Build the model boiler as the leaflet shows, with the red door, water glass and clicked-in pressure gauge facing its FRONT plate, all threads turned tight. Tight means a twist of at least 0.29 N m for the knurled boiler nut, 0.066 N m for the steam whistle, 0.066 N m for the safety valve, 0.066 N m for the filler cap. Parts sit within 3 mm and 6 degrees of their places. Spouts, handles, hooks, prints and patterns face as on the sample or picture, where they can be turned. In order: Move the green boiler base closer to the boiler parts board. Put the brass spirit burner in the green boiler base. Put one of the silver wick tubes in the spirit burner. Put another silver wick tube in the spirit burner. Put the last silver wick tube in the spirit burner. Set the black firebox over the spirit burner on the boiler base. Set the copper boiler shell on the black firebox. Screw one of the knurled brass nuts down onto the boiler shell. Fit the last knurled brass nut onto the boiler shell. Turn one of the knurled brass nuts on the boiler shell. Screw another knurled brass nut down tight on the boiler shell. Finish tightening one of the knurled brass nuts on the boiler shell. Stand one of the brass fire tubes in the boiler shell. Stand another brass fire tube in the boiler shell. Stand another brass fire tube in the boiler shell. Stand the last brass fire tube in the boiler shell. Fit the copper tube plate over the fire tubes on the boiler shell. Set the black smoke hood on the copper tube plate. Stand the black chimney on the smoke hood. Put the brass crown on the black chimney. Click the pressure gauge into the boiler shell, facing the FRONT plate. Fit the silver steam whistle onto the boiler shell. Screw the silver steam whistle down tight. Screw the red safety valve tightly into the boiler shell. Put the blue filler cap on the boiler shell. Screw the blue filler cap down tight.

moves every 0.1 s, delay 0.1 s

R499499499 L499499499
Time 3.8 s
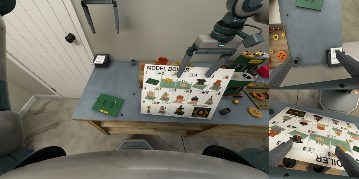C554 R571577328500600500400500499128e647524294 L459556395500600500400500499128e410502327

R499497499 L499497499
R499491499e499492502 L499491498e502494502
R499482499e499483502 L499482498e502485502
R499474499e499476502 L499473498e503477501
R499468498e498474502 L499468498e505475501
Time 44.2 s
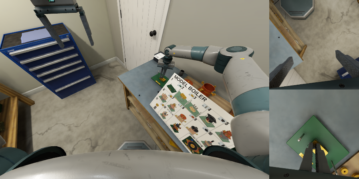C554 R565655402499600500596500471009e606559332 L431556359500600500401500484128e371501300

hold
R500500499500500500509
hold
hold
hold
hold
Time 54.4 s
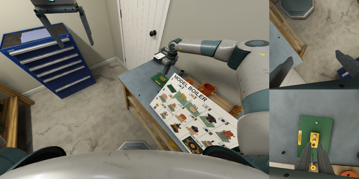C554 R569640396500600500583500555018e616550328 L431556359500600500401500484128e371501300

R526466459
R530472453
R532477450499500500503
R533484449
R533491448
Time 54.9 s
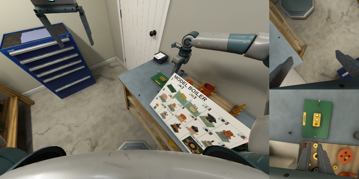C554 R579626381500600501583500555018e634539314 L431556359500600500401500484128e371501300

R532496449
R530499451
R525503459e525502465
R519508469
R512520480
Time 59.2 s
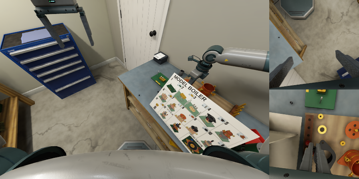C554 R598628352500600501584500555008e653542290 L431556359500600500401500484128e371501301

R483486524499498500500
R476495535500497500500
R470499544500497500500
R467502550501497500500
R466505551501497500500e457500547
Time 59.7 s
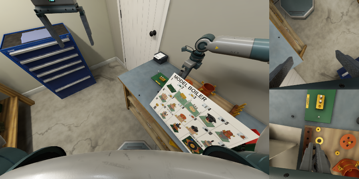C554 R590623365500600500582500557008e645539302 L431556360500600500401500484128e371501301

R467512550501497500500
R468519548501497500500
R472527541
R477533534501498500500
R485542524
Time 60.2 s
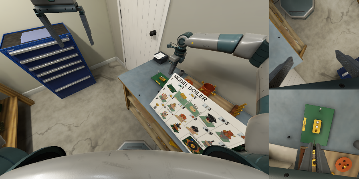C554 R574631389500600499579501561008e625542321 L431556359500600500401500484128e371501300

R491548514
R497544506
R500534501
R500519499
hold
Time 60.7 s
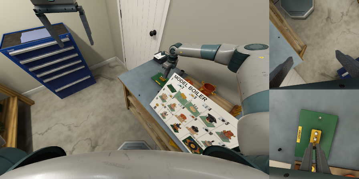C554 R570650394500600499579501562008e616554327 L431556359500600500401500484128e371501300

hold
hold
R501501499
R501503499
R501505499
R500506499
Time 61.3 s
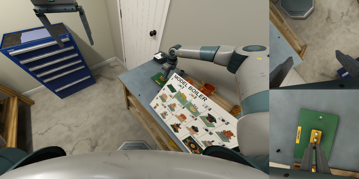C554 R570651394500600500579500562008e616555328 L431556359500600500401500484128e371501300

R500506499
R500506499
R500506499
R500506499
hold
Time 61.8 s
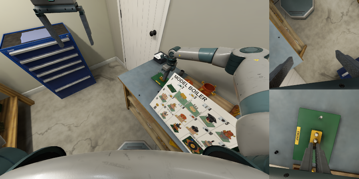C554 R570654394500600500579501562008e616557328 L431556359500600500401500484128e371501300

hold
R501501499500499500509
hold
hold
R500499499
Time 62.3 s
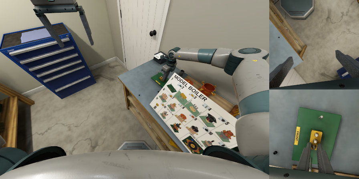C554 R571656394500600500578501562017e615558328 L431556359500600500401500484128e371501300

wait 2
R500489499
R500479499501500500503
R501464498e504478499
R504458494500500500506
R510460489500499500500
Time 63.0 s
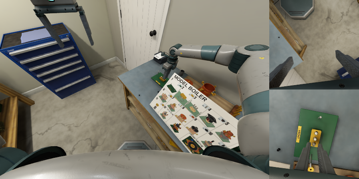C554 R571648394500600501578500562027e617554327 L431556359500600500401500484128e371501300

R516471481499498500515
R527482472499496500500
R535491464500495500516
R541497458500495500500
R543499454500494500516
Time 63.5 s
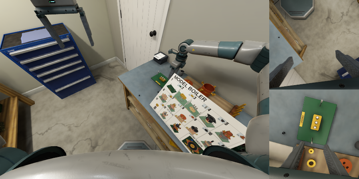C554 R580638385500600501576500565058e629547319 L431557359500600500401500484128e371501300

R543500454499494500500
R543499454499494500516
R543500454499494500500
R543500454499494500516
R543500454499494500500e530500452 Le502502502
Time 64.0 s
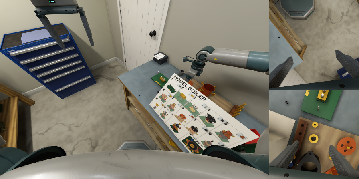C554 R599638365500600501569500572090e648547298 L431556359500600500401500484128e371501301

R541500456499495500508e526501453
R535503462500496500500e520502459
R527506471500496500500
R516511482
R508514490
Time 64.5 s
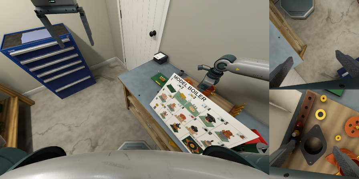C554 R618640346499600501563500578114e660547277 L431556360500600500401500484128e370501301

R503512496
R501505498
R499500499500500499500
hold
hold
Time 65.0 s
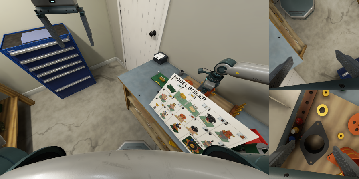C554 R619644345500600500562500578114e661549275 L431556359500600500401500484128e371501301

hold
R500499499
R500504499500501500500
R500511499500503500500
R500517499500503500500
R500519500
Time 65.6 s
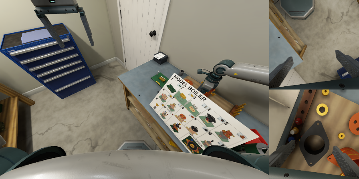C554 R619646345500600500564500577114e660549276 L431556360500600500401500484128e371501301

R500515499
R499508499
hold
hold
R499499499500500500495
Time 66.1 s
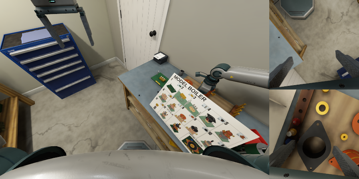C554 R619652345500600500564500576114e660551277 L431556359500600500401500484128e371501301

hold
R500499500500500500495
hold
R500498499500500500495
hold
